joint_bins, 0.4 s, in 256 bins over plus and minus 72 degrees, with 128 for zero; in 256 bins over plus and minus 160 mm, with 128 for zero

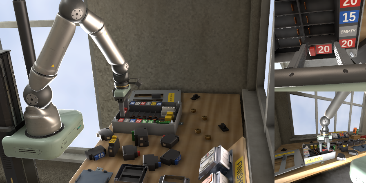R joints -5 26 42 131 -32 33 -108, 323 248 74, 1 0 -100, -1 -100 0, 57. Torso joints 549. Camera 779 -1079 703, -26 90 -36, 97 25 -7

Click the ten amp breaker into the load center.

131 125 132 127 132 131 125 148 128
